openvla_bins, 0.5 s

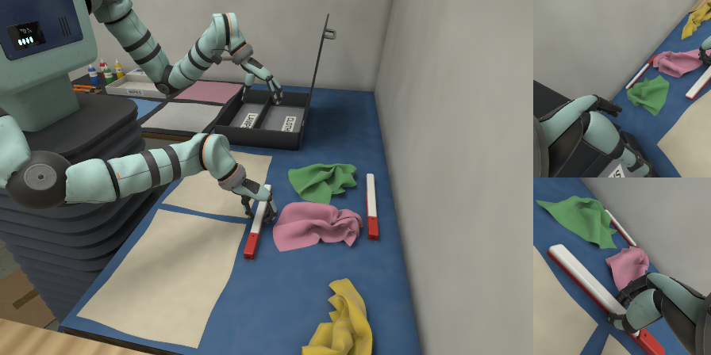R -20 93 745, 0 81 59, 99 10 -13, 22, tips 13 24 104, 18 57 105, 4 59 105. L -17 -217 878, 0 82 58, -97 -15 21, 81, tips 13 10 103, 18 -89 104, 3 -90 105. Base. Camera 527, 0 -81 -58

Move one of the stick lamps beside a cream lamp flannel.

128 128 128 128 128 128 11 129 140 124 127 119 125 128 125 126 128 128 128 128 128 128 255 128 128 128 128 128 128 128 128 128 128 128 128
